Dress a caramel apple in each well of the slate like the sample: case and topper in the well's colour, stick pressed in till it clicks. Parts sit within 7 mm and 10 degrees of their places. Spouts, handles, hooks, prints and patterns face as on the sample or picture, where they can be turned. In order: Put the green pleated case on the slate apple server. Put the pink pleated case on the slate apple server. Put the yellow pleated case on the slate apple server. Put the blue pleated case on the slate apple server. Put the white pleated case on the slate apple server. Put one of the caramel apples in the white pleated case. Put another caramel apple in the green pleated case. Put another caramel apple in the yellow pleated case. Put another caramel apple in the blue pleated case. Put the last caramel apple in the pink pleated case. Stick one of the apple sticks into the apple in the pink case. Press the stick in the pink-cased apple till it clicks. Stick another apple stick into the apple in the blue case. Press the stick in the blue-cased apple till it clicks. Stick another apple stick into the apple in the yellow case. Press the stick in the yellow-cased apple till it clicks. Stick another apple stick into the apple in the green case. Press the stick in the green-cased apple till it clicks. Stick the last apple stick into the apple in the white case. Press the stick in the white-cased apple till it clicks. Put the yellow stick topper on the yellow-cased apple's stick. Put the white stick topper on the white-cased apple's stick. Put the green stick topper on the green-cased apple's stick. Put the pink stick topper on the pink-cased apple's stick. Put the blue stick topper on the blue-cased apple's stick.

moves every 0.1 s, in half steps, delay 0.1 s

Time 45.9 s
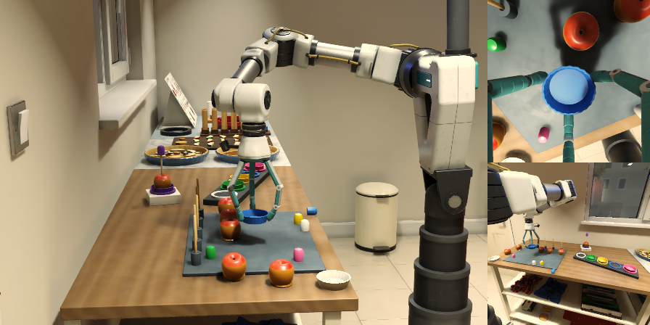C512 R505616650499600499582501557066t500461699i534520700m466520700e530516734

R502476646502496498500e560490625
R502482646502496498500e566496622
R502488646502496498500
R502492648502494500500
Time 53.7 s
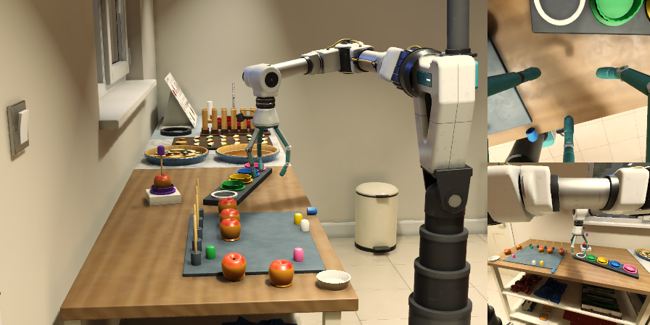C512 R518614740500600500571500570088t500449699i543525699m457525699e587528794

R531498346e418478464
R531498344e409476455
R533498344e404474447
R533498344
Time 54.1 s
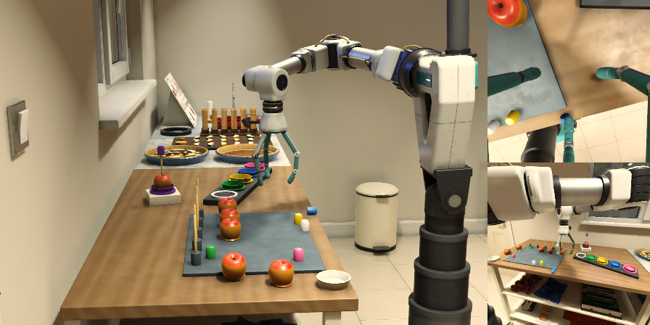C512 R522614716500600500571500570088t500449699i543525699m457525699e572523787

R533498346
R531496344
R531498346e394480406
R531498344e395480394
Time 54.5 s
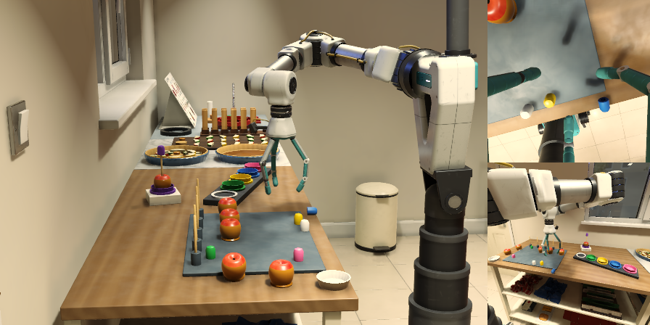C512 R527614693500600500571500570088t500449699i543525699m457525699e555520773

R531498344
R533498344
R533498344
R533498346e422494365
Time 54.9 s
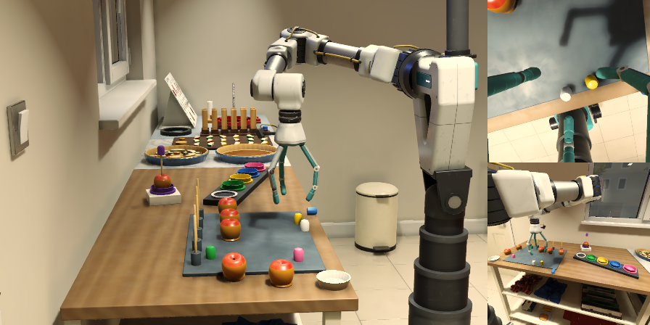C512 R531614669500600500571500570088t500449699i543525699m457525699e538517753

R531498344e432498356
R531498344e441496353
R533498344
R533498346
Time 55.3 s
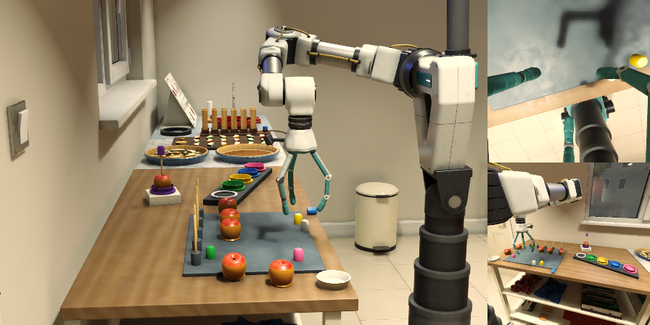C512 R536614645500600500571500570088t500449699i543525699m457525699e528516729

R531498346
R531500346
R531504346
R533508346
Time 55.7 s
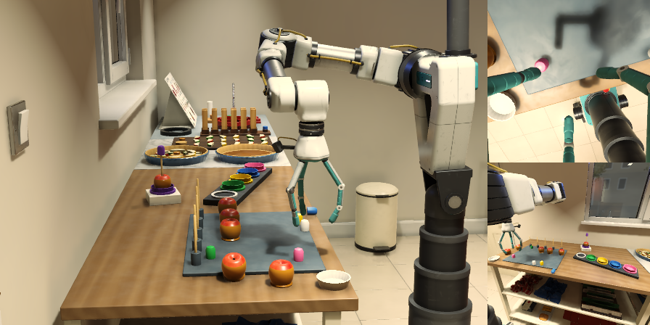C512 R540615621500600501571500570088t500449699i543525699m457525699e524518704

R531516346e509518350
R531522348e518526352
R530530354e524532359
R529536367
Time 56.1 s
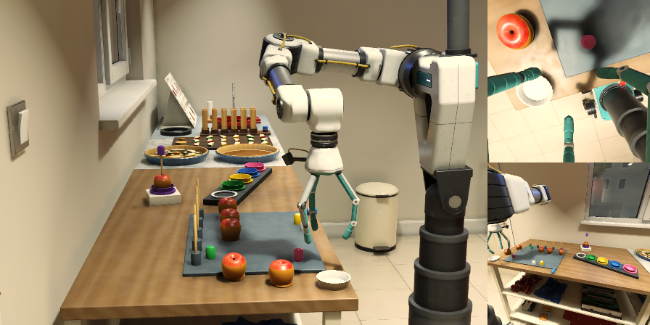C512 R545618597500600501571499570088t500449699i543525699m457525699e526522681

R522540397
R515542432
R509532465
hold
